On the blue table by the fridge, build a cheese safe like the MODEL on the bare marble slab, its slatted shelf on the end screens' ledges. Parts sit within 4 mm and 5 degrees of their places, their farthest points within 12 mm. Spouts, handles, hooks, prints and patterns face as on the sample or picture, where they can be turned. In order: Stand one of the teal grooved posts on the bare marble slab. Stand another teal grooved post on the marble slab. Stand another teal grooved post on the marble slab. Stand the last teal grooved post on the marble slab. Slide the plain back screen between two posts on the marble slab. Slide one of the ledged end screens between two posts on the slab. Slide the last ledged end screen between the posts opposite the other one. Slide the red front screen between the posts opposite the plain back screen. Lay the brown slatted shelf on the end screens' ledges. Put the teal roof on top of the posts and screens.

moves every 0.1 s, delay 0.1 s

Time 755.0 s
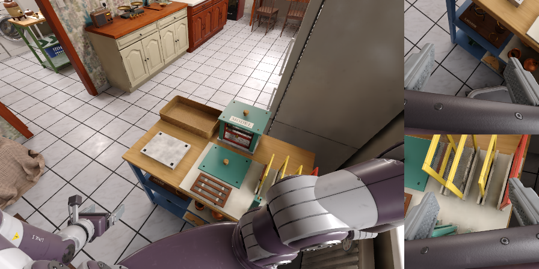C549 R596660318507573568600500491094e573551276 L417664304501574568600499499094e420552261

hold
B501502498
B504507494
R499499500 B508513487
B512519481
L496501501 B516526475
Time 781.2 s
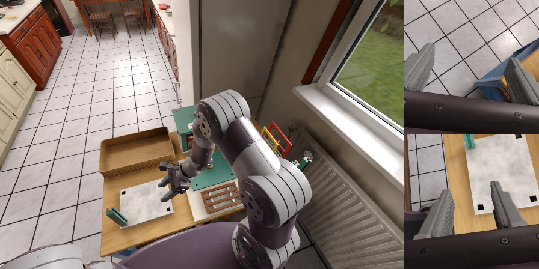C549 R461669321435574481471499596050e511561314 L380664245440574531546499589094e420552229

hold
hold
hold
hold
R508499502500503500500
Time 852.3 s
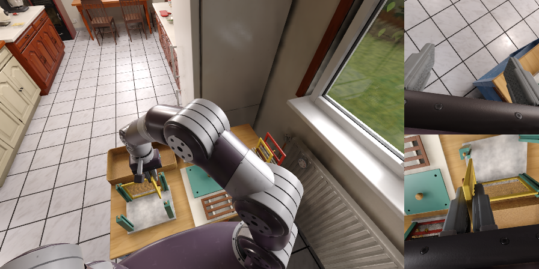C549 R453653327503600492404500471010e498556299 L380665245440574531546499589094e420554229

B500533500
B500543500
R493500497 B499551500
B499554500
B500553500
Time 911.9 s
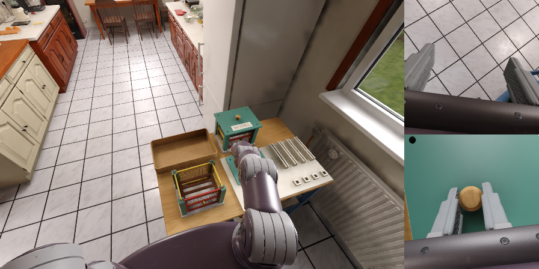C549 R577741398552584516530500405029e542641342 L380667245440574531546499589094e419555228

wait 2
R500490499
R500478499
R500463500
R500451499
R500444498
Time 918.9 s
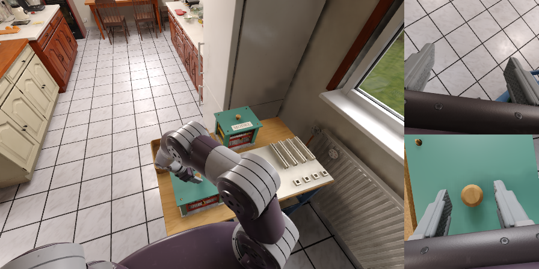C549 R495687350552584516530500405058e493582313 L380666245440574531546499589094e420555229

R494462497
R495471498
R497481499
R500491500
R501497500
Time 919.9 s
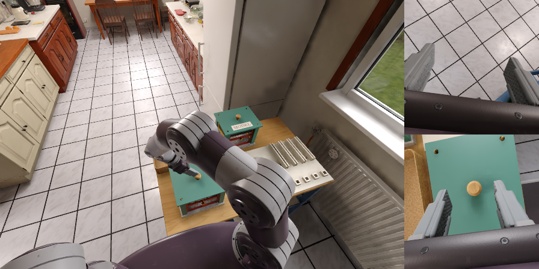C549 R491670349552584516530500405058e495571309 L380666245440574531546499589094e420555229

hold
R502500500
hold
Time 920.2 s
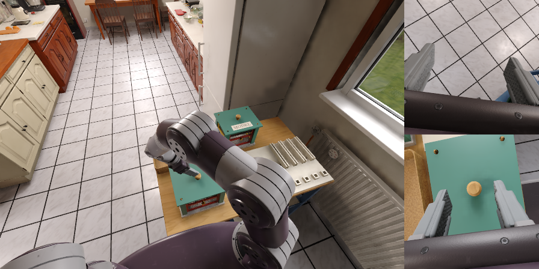C549 R491670349552584516530500405058e495571309 L380666245440574531546499589094e420555229

hold
hold
hold
hold
hold
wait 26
done
